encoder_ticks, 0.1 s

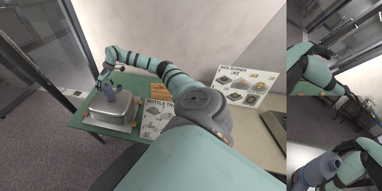R joints 55 53 -41 81 -106 90 97, 518 -209 273, 0 0 -100, 9 100 0, 70, tips 11 -3 104, 19 80 106, 4 80 106. L joints 15 33 -6 131 47 -54 131, 480 149 432, 43 -90 10, -88 -39 27, 81, tips 13 10 103, 18 -89 104, 3 -89 105. Torso joints 324. Base. Head -46 49. Camera 73 -56 709, 42 -47 -78, -72 -70 4
2673,2647,1582,2965,836,3076,3155,70,11,-3,104,19,80,106,4,80,106,2221,2422,1976,3544,2584,1436,3536,81,13,10,103,18,-89,104,3,-89,105,324,0,0,2048,1525,2604

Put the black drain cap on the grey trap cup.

2674,2648,1582,2967,837,3078,3155,70,13,-2,104,18,80,106,4,80,106,2221,2422,1976,3544,2584,1436,3536,81,13,10,103,18,-89,104,3,-89,105,324,0,0,2048,1526,2603
